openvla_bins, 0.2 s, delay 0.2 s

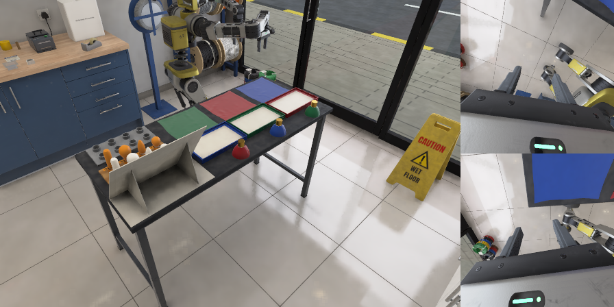R 214 -710 2037, 0 77 64, -63 50 -60, 61. L 52 -795 2137, 0 77 64, -63 50 -60, 63. Base. Camera 967, 0 -77 -64

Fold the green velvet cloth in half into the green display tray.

128 128 128 128 128 128 142 128 128 128 128 128 128 146 128 128 105
